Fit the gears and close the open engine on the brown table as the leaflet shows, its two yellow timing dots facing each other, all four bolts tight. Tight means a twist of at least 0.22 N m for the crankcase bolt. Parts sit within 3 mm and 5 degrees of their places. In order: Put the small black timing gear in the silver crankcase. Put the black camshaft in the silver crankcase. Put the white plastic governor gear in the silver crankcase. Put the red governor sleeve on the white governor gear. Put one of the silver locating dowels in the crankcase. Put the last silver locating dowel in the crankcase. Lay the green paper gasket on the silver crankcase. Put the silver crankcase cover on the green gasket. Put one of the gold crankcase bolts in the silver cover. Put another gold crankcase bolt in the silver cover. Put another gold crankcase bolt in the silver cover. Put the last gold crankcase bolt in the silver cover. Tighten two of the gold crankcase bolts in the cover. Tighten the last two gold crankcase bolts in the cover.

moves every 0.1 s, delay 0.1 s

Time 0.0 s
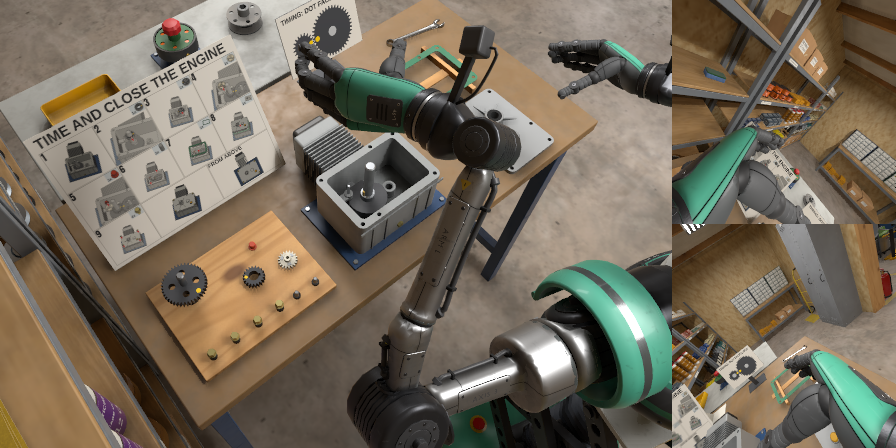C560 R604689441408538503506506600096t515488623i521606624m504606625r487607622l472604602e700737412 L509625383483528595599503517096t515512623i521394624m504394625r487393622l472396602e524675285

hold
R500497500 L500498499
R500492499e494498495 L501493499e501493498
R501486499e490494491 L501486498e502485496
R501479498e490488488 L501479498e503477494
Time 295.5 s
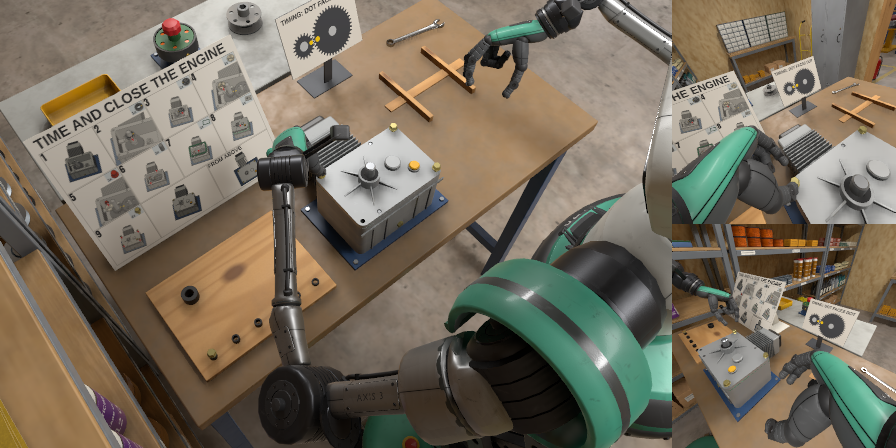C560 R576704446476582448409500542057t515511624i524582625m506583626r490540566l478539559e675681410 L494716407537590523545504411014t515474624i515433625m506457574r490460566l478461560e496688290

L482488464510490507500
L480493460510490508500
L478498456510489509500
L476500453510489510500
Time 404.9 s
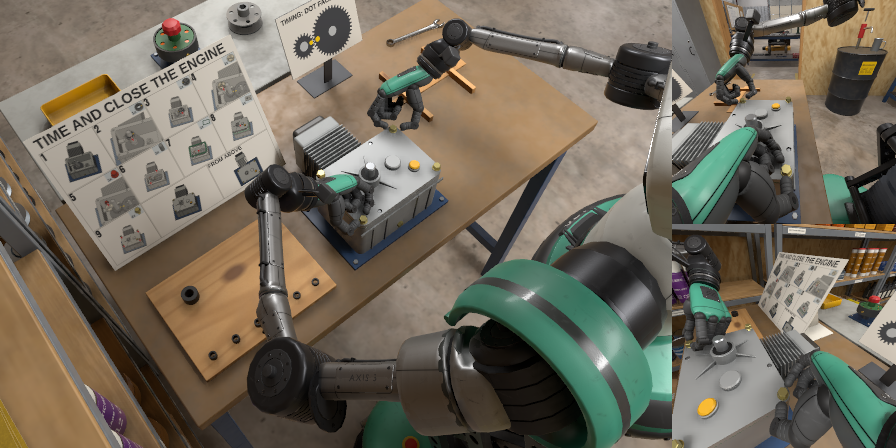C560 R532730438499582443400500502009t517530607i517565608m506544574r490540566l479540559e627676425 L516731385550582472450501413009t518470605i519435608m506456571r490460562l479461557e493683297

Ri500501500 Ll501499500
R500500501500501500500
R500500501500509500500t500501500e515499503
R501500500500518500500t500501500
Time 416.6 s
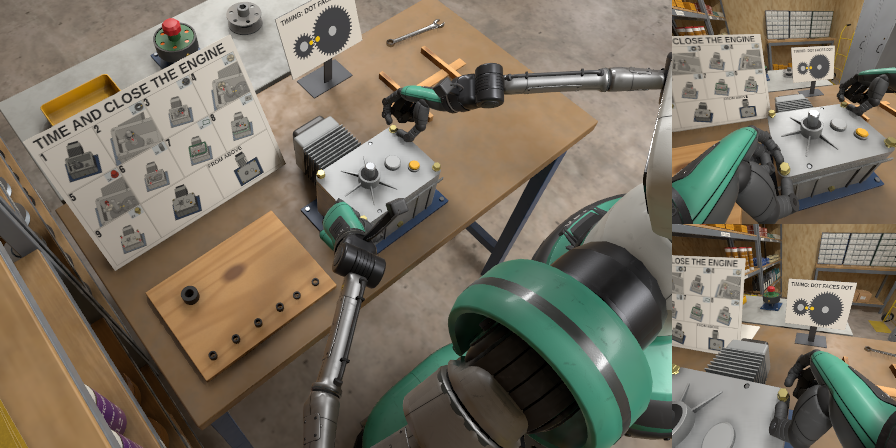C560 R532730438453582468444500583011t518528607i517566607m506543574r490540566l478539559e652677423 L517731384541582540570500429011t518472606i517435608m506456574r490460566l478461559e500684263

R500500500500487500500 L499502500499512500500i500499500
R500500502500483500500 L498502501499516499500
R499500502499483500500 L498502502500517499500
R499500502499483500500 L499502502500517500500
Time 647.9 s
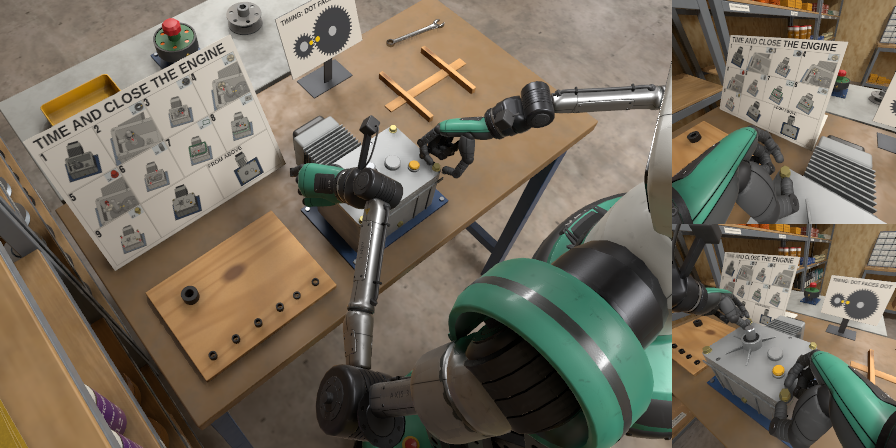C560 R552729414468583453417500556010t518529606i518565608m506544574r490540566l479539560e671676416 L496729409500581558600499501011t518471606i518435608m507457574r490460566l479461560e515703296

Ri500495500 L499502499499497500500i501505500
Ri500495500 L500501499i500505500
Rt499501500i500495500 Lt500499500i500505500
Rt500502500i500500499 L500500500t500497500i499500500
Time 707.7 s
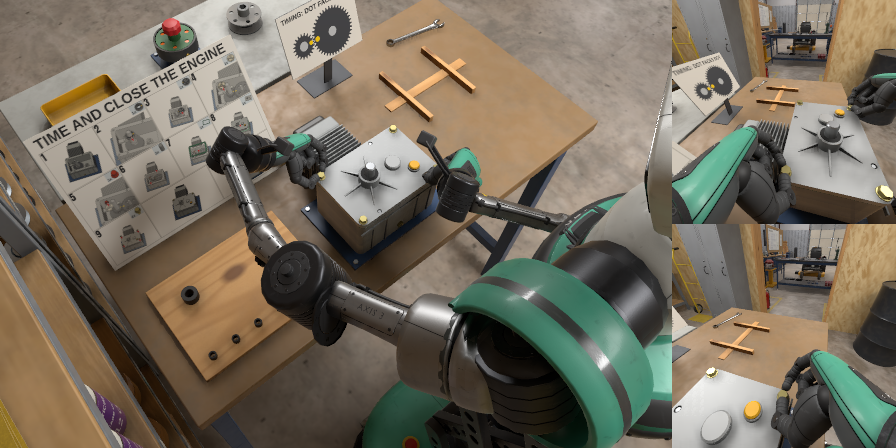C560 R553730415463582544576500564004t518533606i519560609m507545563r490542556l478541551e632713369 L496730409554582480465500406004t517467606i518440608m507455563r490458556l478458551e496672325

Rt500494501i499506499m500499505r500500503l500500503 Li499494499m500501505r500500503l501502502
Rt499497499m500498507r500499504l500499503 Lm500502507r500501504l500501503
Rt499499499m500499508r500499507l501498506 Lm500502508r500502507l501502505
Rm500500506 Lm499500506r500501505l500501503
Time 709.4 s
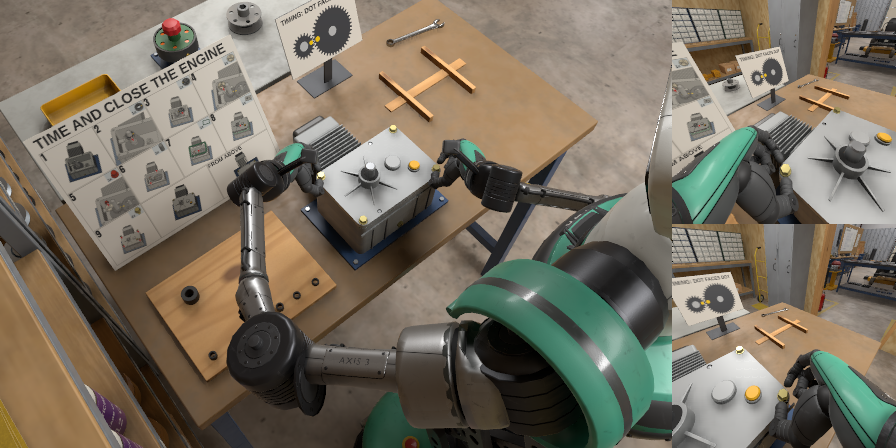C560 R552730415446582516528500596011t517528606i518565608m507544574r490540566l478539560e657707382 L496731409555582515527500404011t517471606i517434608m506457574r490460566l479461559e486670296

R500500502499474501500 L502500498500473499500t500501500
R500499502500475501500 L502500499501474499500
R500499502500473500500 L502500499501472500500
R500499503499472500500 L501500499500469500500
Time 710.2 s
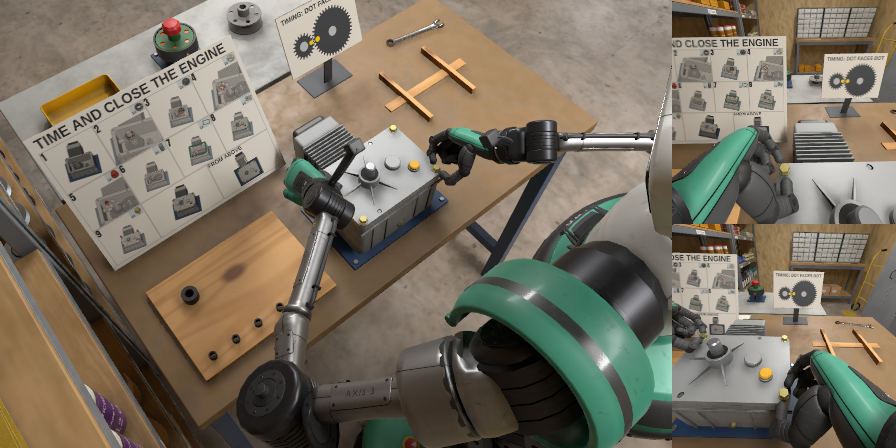C560 R552730414450582474455500589011t517528606i518565608m507544574r490540566l478539560e673688404 L497731409529582549587500450011t517472606i517434608m506457574r490460566l479461559e492681288

R499498503500467500500 L501501499500463500500
R498498504500468501500 L502501499500464500500
R498498504500476501500t500505500i500495500 L502502499499472501500t500495500i500505500
R499498503499487501500 Le510506516
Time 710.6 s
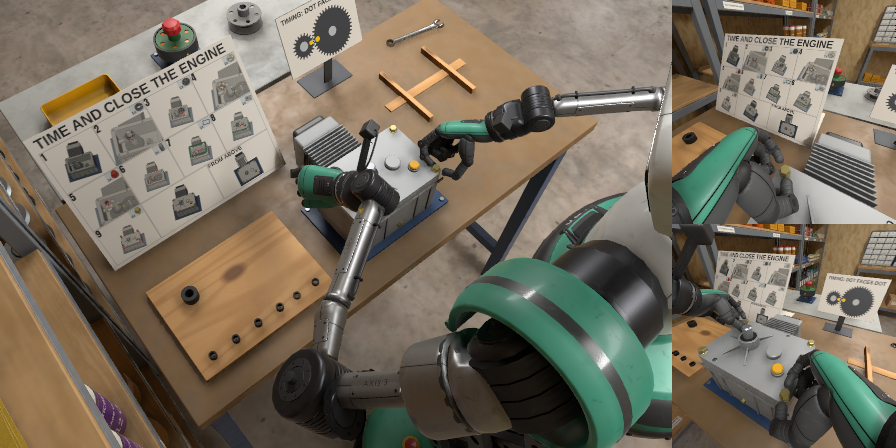C560 R552730413467582454420501559011t517528606i518565608m507544574r490540566l478539560e671675416 L496731409502581558600500498011t517472606i517434608m506457574r490460566l479461559e502692297

Ri500495500 L499501499499495500500i500505500
Rt500502500i501495500 Li500505500
Ri501495500 Lt500499500i500505500
Rt500502500i500500499 Lt500498500i500505500
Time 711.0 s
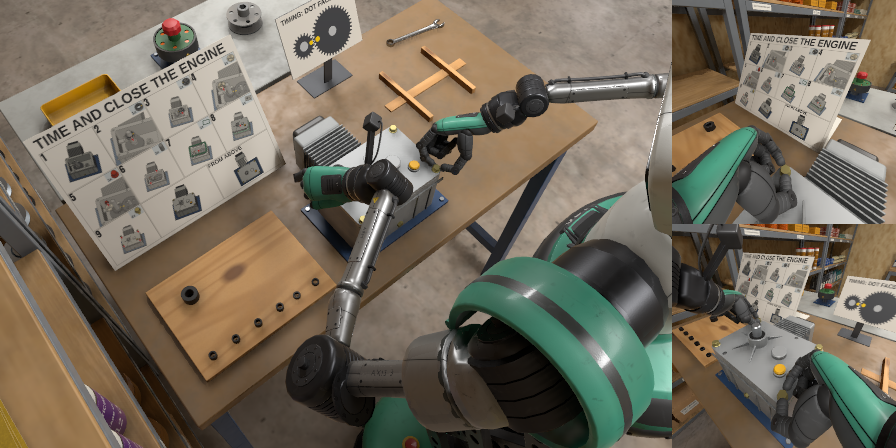C560 R552730414472582450413500550003t517533606i518559608m507544574r490540566l478539560e670673418 L496731409494582557599500511003t517467606i518441608m506457574r490460566l479461559e504694301

Rt500503500i500501499 Lt500499500i500501499
Rt500499500i500498499 Lt501497498i501504497m500500499r500500499l500500499
Rt501506496i502490496m500500498r500500499l501500499 Li501505497m500500498r500500498l500500498
Rt502513492i503484491m500500497r500500497l501500497 Lt501495498i501507497m500500497r500500497l500500497
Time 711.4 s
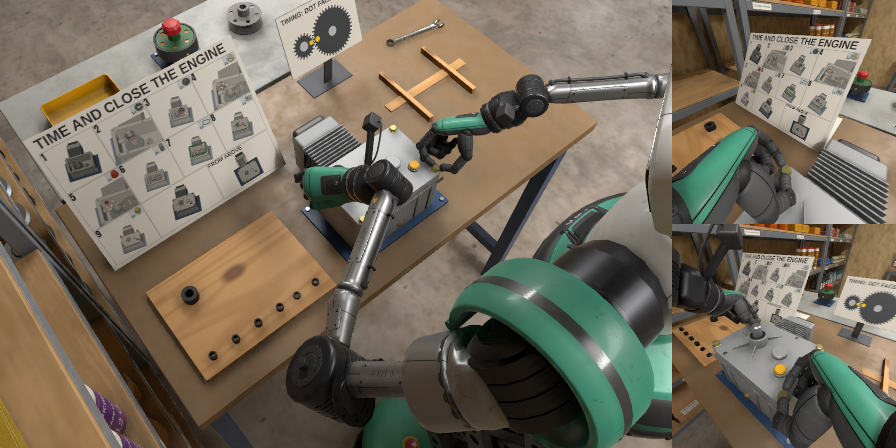C560 R552730414472582450413500550002t517534606i519559608m507544574r490540566l478539559e670673418 L496731409494582557599500511002t518466606i518442608m506457573r490460565l479460558e504694301

Rt503518489i504481488m500500497 L501500500i501507497m500500497r500500497
Rt502518489m500500497r500500497l501500497 Lt501494498i502508497m500500497r500500497l500500498
R501500498500508500500t502519488m500500497r500500497 L500500500500509500500t501493497i502508496m500500497l500499498
R502501497500519499500m500500497l500500498 L499500501500522500500i502509495r500499498
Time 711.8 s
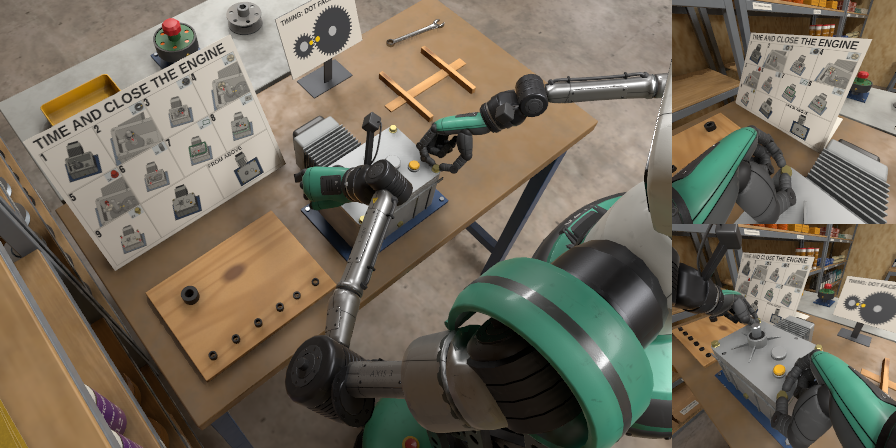C560 R552730414471582450414500550002t519534607i518558608m507544570r490540562l479540556e670673418 L496731408494582557599500511001t517466606i519442608m506457569r490460562l478460556e504694301

R502501496500528499500t501519488m500500497r500500497l500500498 L499499502500531500500t501493497
R502501496500532500500 L499500502500535500500t501492496i501510494m500499499r500499499e476476476
R502502496500534501500m500500497r500501497l500501498 L499500502500536500500t502491496i501511494r500499499l501500499
R501502496500534501500 L500500502500536500500m500499498r500499498
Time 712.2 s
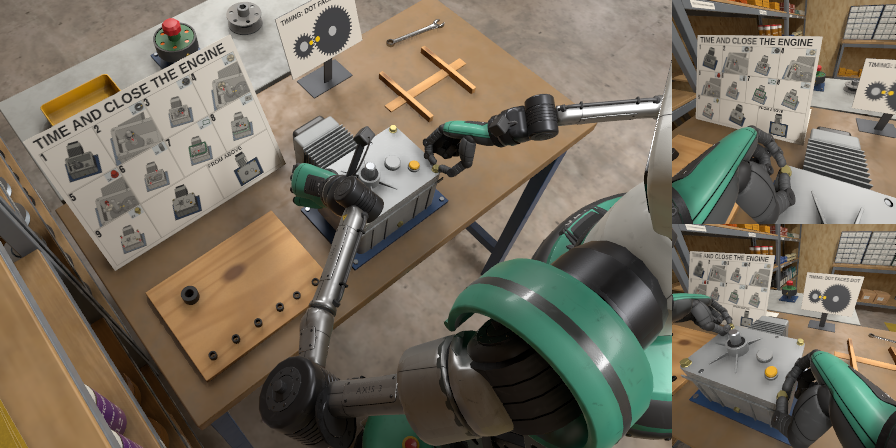C560 R552730415455582465439500579001t519535607i518558608m507544567r490540559l479540554e673678413 L496731409518582554595500468002t517466606i519442608m506456567r490459560l478459555e497688292

R501502496500533500500m500500497r500501498l500501498 L500501502500535500500t502490495i502512493m500500497r500499498l500499498
R501502497500532500500 L501501502500534500500t502492496i502511494m500500497r500499497
R500502497500530500500 L501501502500532500500t503489495i503513493l500499498
R500502497500527500500m500501499r499501499l500501499e477530472 L501501502500528500500i503514492
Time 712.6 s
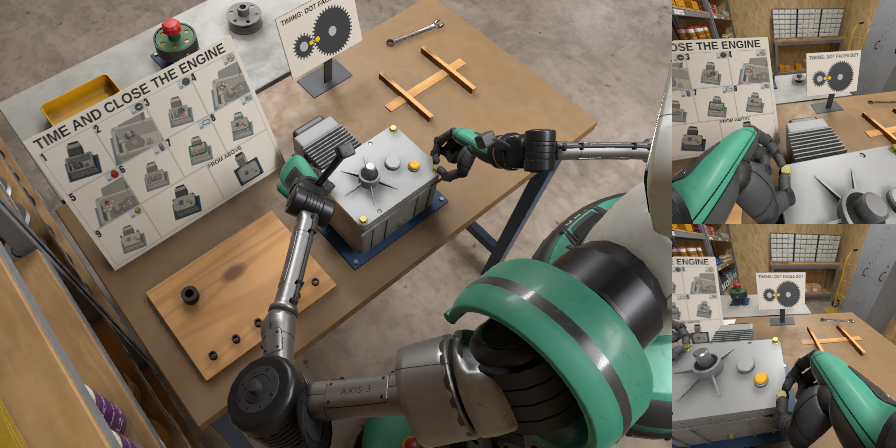C560 R552730415444582489480500598001t519535607i518558608m507544564r490541557l478541552e671693400 L496731409541582539569500428002t517466606i518442608m506456564r490458557l478458552e489676288

R500502498500525500500 L501501501500526500500t502488494
R500502498500525500500 L501501502499525500500i503515491
R499502498500526500500 L501501502499527500500t502487493
R499502498500525500500t500514492i503486492r500501500e467519478 L501501502500528500500t502489495i503512493
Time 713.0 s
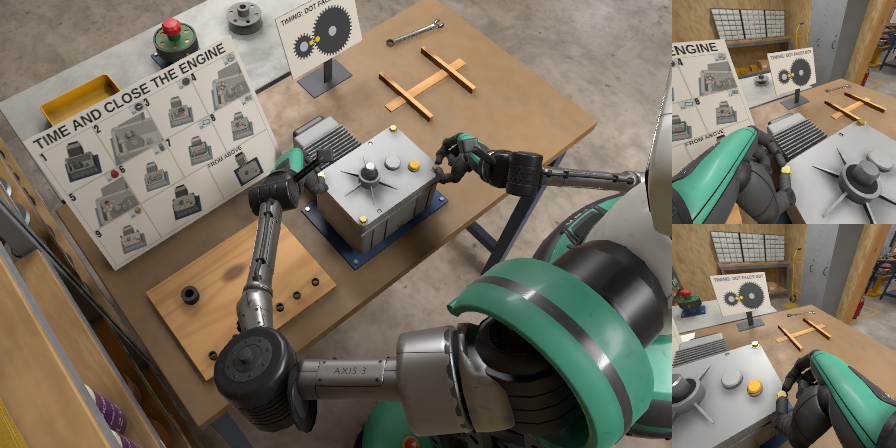C560 R552730415444582511519500598002t519535607i518558608m507545563r490542556l478542551e659706386 L496731409554582519534499406002t517466606i519442608m506456564r490458557l478458551e486669296

R499502499500517500500t500505498i501495498 L502500501501519500500t500496498i500504498
Rt500499500i500501500r500499500 Lt499501500i497500500
Rt500498500r500499500 L503501500500502500500t500501500i495499500
Rt500497500i499502500 Lt501503501i498498500
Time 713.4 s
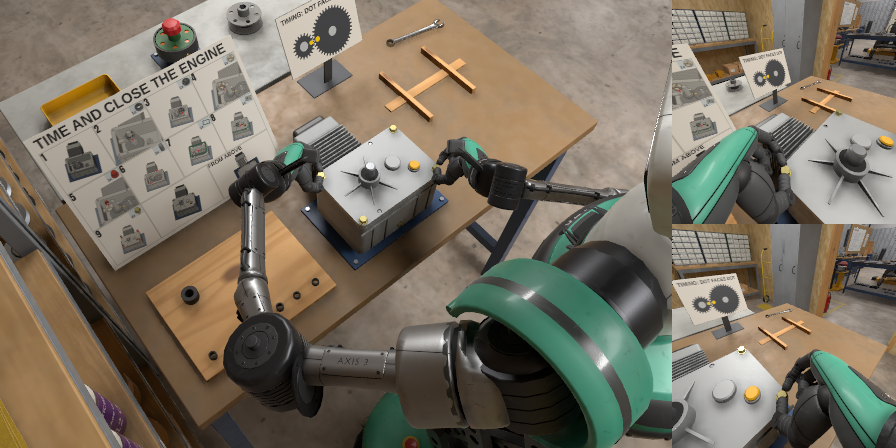C560 R553730415446582520534500594002t519534606i518558608m507545563r490542556l478542551e654709383 L496730409556582511518500402003t516466606i519441609m506456564r490458557l478458551e487671300

Rt500497501i499503500 Lt500504501i499497499
Rt500495500i499507500m500499502r500500501l500499501 Lt500506501i499493499m500500502r500501501l500501501
Rm500499506r500498503 Lt500504500i499492500m500501505r500501504
Rt499498500r500499506l501498505 Lt500502500i499496500m500501507l501503503
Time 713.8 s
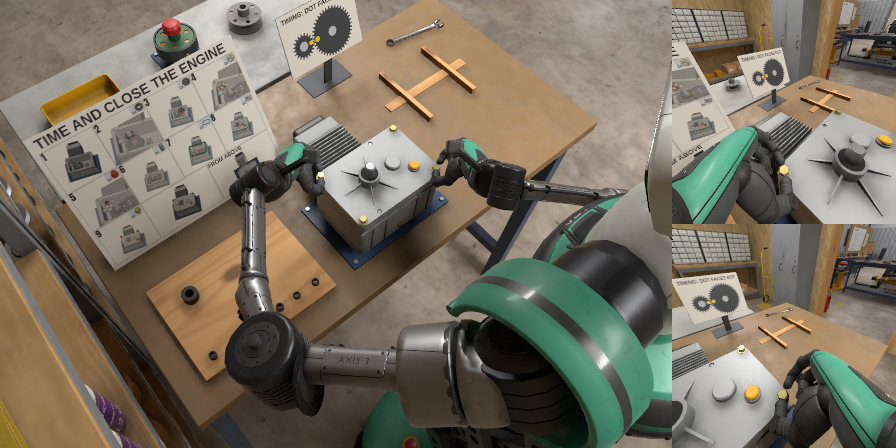C560 R552730415446582519534500594010t518529607i518564608m507544564r490541557l478541551e654709383 L497731409556582510517500402010t517471606i518436607m506456565r490458557l478459552e487672300

Rm500500506r500499504l501499503 Lm500500506r500501503l501502506
Rt499500500m500500506r500500503l501499502 Li500501500m500500505r500502504
Ri500499500r500500502l500499504
Rr500500502 Lr500501503l500500502
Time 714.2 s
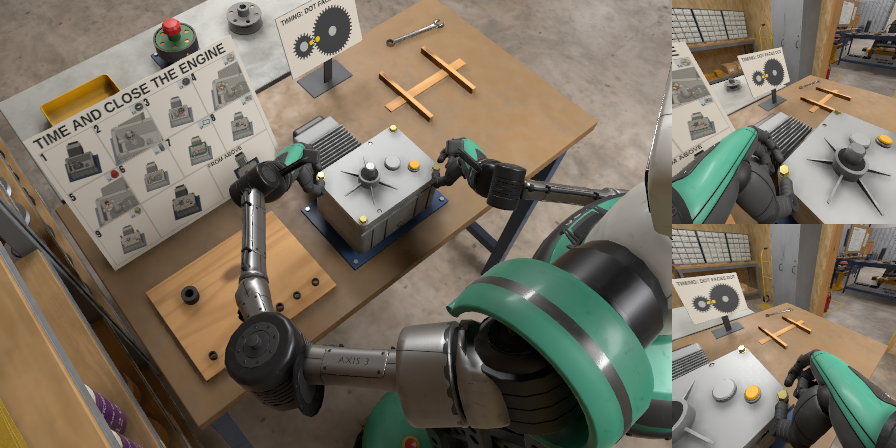C560 R552730415446582519534500594012t517528607i517566608m507543572r490540562l479539555e654709383 L497731409556582510518500402012t517472606i517434608m506457573r491460563l479461558e487672300

Rr500500502l500500504 Lm500500501
Rr500500502 Ll500500501
Rr500500502 Lr500499501
R500499500500495500500 L500500499500494500500
R500499500500485500500 L499500499500482500500
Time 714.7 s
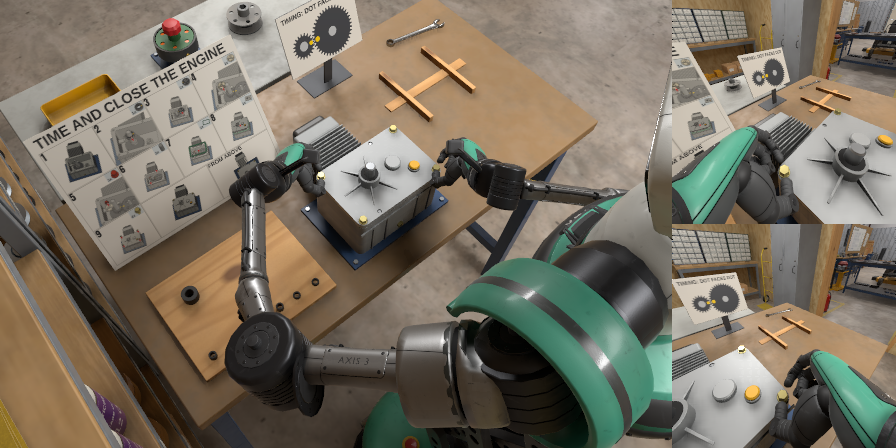C560 R552730415446582519533500594011t517528606i517565608m507544574r490540565l478539560e654708383 L497731409556582510518500402012t517472606i517434608m506457574r491460565l479461559e487672299

R501499501500478500500 L500500498500474501500
R502500501499476500500 L502499497500473500500
R501500502499477500500e526478524 L503499498500476499500e499499485
R500500502500477500500 L502500499500476499500
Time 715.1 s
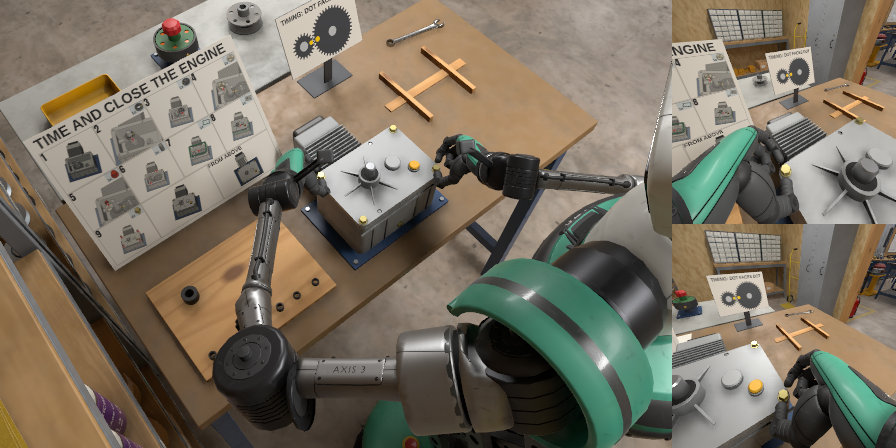C560 R552730415443582505509500600011t517528606i517565608m507544574r490540566l478539560e662704389 L496731409550582526545500411011t517472606i517434608m506457574r491460565l479461559e485667294

R500499502500476500500 L501501500500472500500
R500499502500473500500 L501500500500469501500
R500499502499470500500 L501499499501466501500
R500500502499468500500 L501499499501464501500
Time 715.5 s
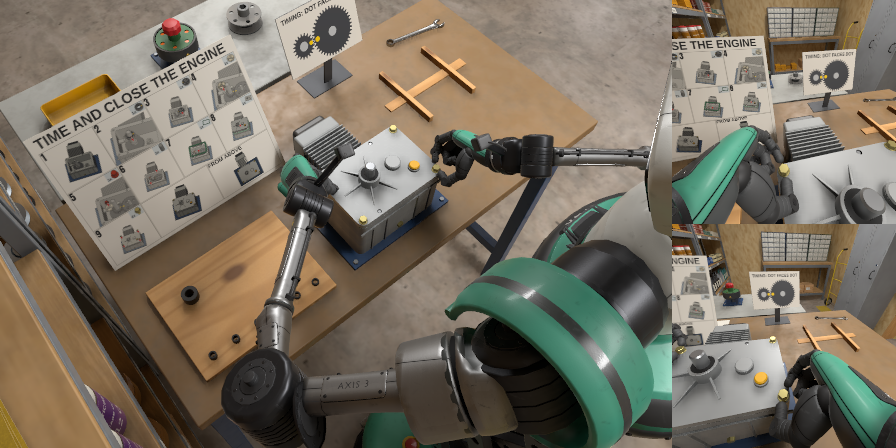C560 R552730414446582483470500595011t517528606i517565608m507544574r490540566l478539560e672690402 L497731409536582544578499438012t517472606i517434608m506457574r491460565l479461559e490678288

R499499502499468500500 L501499500500463500500e519528514
R499499503500470501500t500502500i500497500 L502499500500465500500t500498500i500502500
R500498503500480501500t500505500i501495500 L501500500500476500500t500495500i500505500
R500498502500491501500i501495500 L501501500500489501500
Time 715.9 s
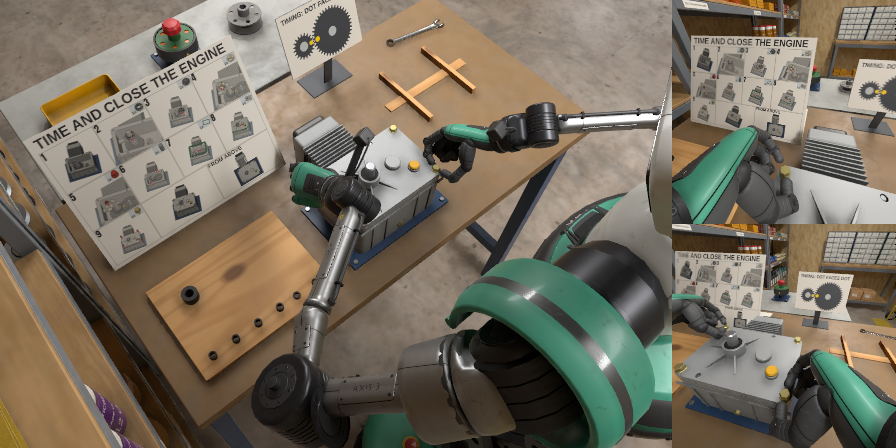C560 R552730414456582464437500577011t517528606i517565608m507544574r490540566l478539560e673681411 L496730409514582556597500476011t517472606i517434608m506457574r491460565l479461559e495686292

Ri501494500 Li500505500
R500500499t500502500i500495500 Li500505500
Rt500502500i500494500 L500500499t500499500i501505500
Rt500502500i500500499 Lt500498500i500500499
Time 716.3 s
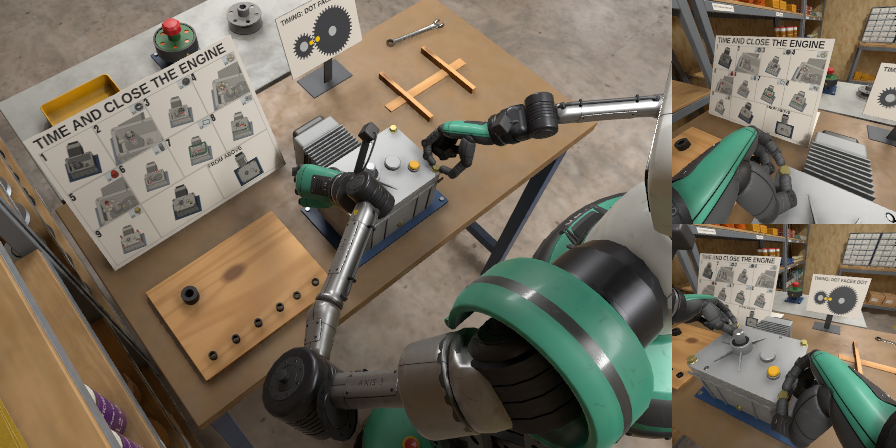C560 R552729414459582461431500572002t517534607i518559609m507544574r490540566l478539560e673678413 L496731409508582557599501485003t517467606i518441608m506457574r491460565l479461559e497688295

Lt500497500i500499499
Rt501505497i502492496m499500499r500500499l501500499 Lt501499499i501504498
Rt501511493i503485492m500500497r500500497l501500497 Lt501492495i502512495m500500498r499500498l500500498
Rt502517489i504479487 Lt502486491i503518490m500500497r500500497l501500497
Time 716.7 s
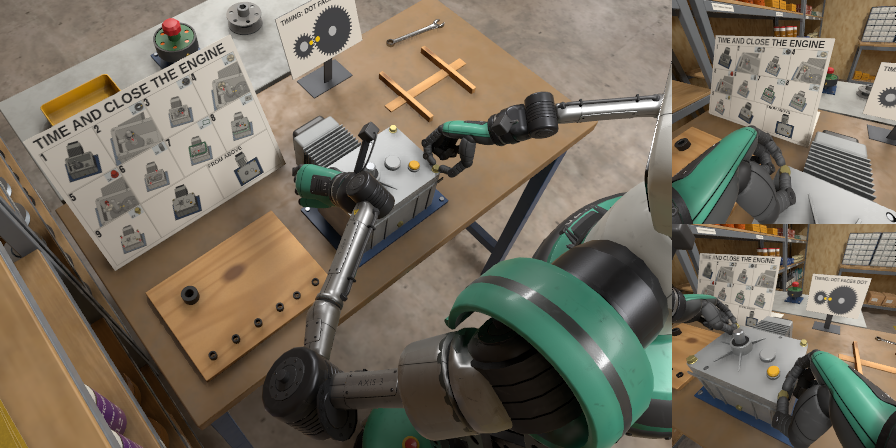C560 R552729414459582461431500572001t518535606i519558609m506544573r490540565l479539559e673678413 L496731409508582557599501485001t518465606i519441608m506457574r491460565l479461559e497688295

Rm500500497r500500497l501500497 Lt502483490i504519488m500500497r500500497
R501501499500501500500t502519489m500500497r500500497 L501500500500501500500t502482489m500500497r500500497l501499497
R501501497500512499500m500500497l501501498e501510491 L500500501500512500500m500500497r500500497
R502502496500526499500m500500497r500500497l500500498 L499501501499526499500m500500497r500500497l500500498
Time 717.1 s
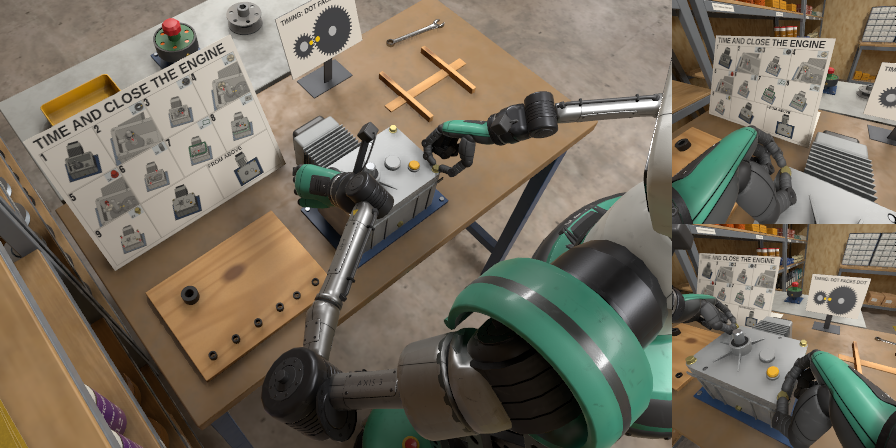C560 R552729414458582461431500572001t518534607i519558609m506544569r490540561l479539556e673678413 L496731409508582557599501485001t518465606i519442608m506457571r490460562l479461556e497688295

R502502496500536500500 L499501501499534499500i504519488m500500497r500500497l500500498
R501503496500538501500m500500497r500501497l500500498 L500501502500536500500e480472489
R501503497500538500500e480543463 L500502502500535500500m500500497r500499498l500499498
R501503497499537500500 L501502502500534500500
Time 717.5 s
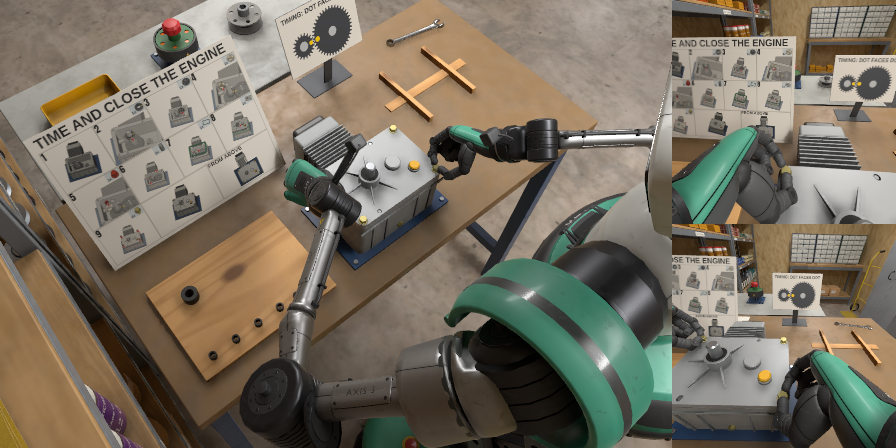C560 R552729415446582482467499594001t517535607i519558609m506544566r490540558l479539554e672690402 L496731409530582548585500447001t520466607i518442608m506457567r491460558l479460553e491679289

R501502497499533500500m500501498r500501499l500501499 L502502502500531500500
R500503497500529500500 L501502501500527500500t498481487m500499498r499499499l500499499e492482511
R500503498500526500500 L501502501500525500500
R500503498500527500500r499501499l500501499 L501501501500525500500
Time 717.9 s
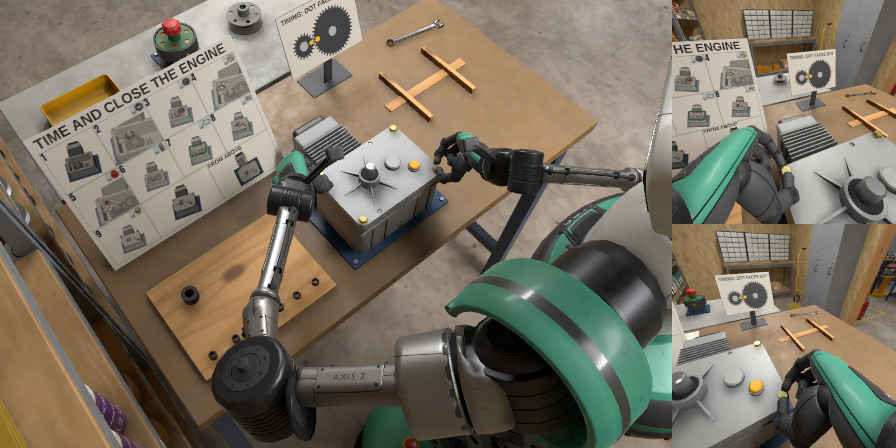C560 R552729415443582507512500599001t516535606i519558610m507545563r490541557l478540552e662704389 L496731409548582532555500417002t522466607i518442608m506456564r490459557l479459552e485668292

R500503498500529499500e461517477 L501501501499527501500m500499499r500498499
R500503498500532499500 L501501501499530500500
R500503499499535499500 L500501501500533500500
R500503499499532500500t504512494i502486491r500501500 L498502501500535500500
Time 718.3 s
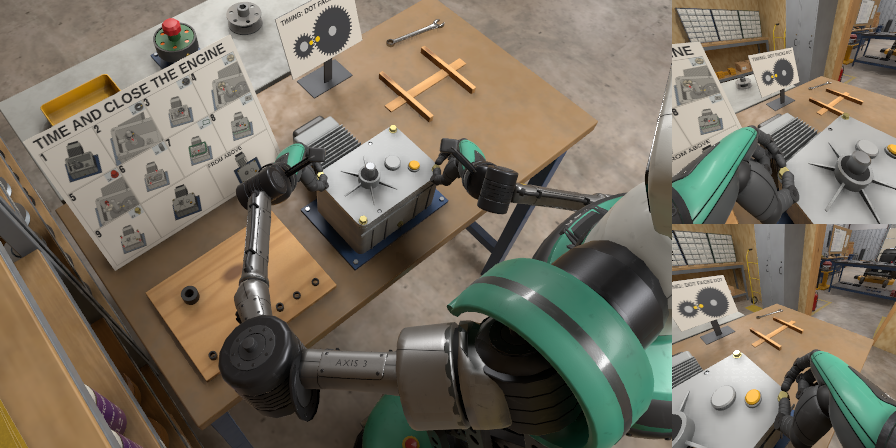C560 R552729415450582528548500588002t514535606i519558610m507545563r490542556l478541551e647711379 L497730409556582512522500402002t522466607i519443608m506455563r490457556l478458551e487670300

R501503499500520499500t502502500i500498499r500501500 L498501501500536500500
R502503499t502499500i500501500r500499500 L498501500500531500500t497488493i502511494
Ri499502500r500499500 L499500498499518500500t498498499i501502500
Rt500498500i499503500 Lt498503500i500499500
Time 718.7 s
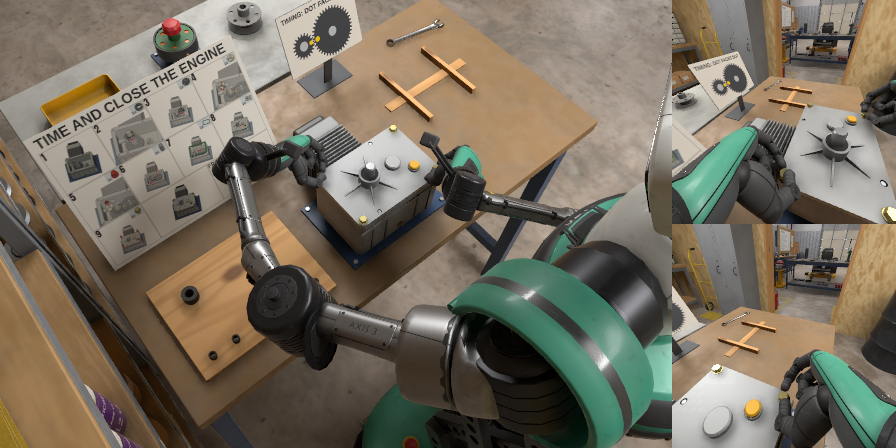C560 R553730415460582541572500570003t515533606i519559610m507545563r490542556l478541551e635713372 L497730410555582485472501404000t525463606i519444607m506455562r490457556l478458551e494672321

Rt499497501i499503500 Lt498505501i500497500
Rt500493500i499508499m500499503r500499502l500499502 L496502497t498506502i499497500
Rt501494500i499506498m500499507r500499506l500499503 Lt498505501i499497500
Rt502495500i499503498m500498507 Lt498507501i499493500m500501503r500502502l500501501
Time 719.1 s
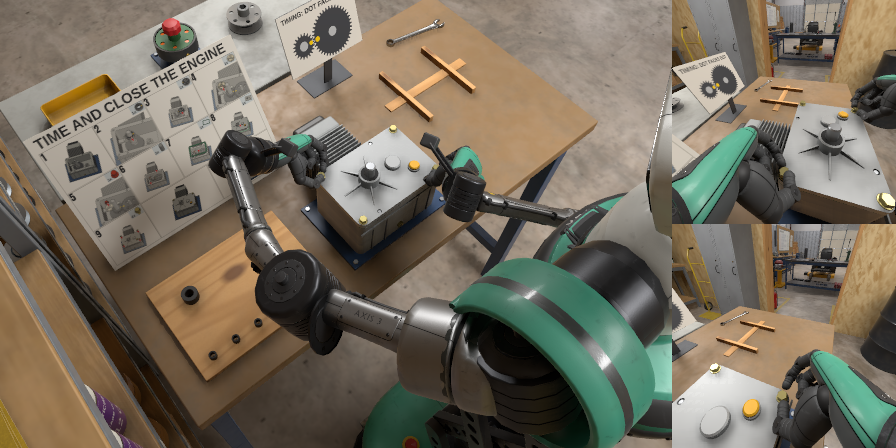C560 R553730415461582541572499570011t515528606i518565610m507544565r490541557l478541552e635713372 L496731409555582483471500404005t523467607i518440608m506455562r490457556l478458551e494671322

Rt502500500m500500506l501499505 Lt497504500i499492500m500502507r500501504l501503503
Rt501502500m500500504r500500502 Lt496502499i499495500m500502507r500503505l501502505
Rt501503500i500499500m500501503r500500502l501499504 Li500499500m500501507r500501506l500501503
Rr500500502 Lt498500499i500501500m500500505l500500502
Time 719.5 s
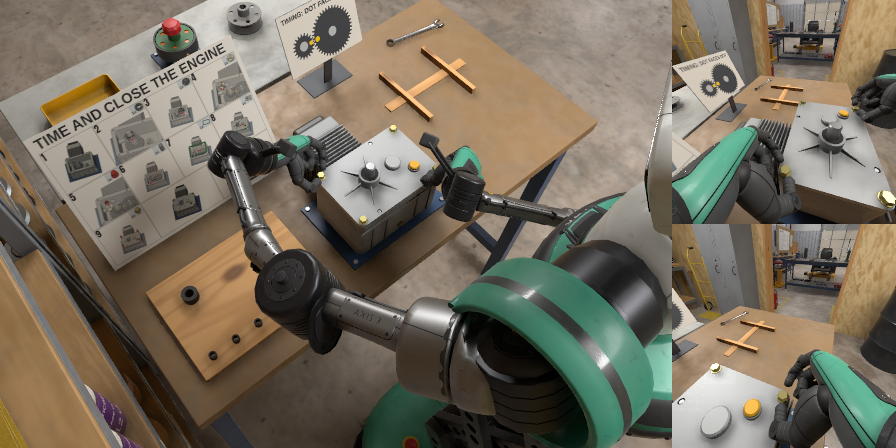C560 R553730415461582541572500570013t517527606i517566608m507543572r490540562l478540557e635713372 L497731409555582483470500404012t520472607i517433608m506457569r490459560l479461554e494672322

Rr500500502 Lr500499503l500500502
Rr500500502l500500501 Lr500500502
Lr500500502l501500502
hold
Lm500500501l500500502
hold
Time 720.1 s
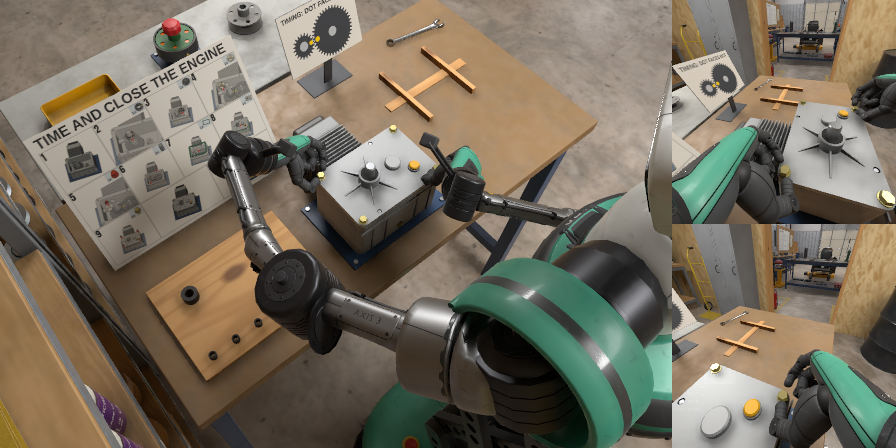C560 R553730415460582541572500570011t518529606i517566608m507544574r490540566l478539560e635713372 L497731409555582483470500404011t518472606i517434608m506457574r490459566l479461558e494672322

R500500500500495501500 L500500500501494500500l500500501
R500500501499488501500e518498510 L500500499501487500500
R501499500499483500500 L500500498500482500500
R501499500500482500500 L500499498500481500500
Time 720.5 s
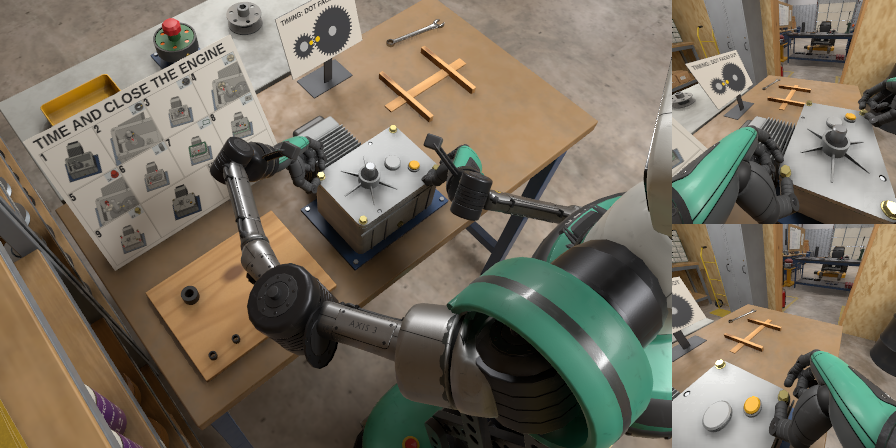C560 R552730415456582536564501577011t518529606i517566608m507544574r490540566l478539560e638712374 L496731409556582490481500402011t518472606i517434608m506457574r490459566l479461560e493672317

R501500500500482500500 L500499498500481500500
R501500501500482500500 L500500498500481500500e490496472
R501499501500482500500 L500500499500481500500
R501499502500482500500 L500500499500482500500
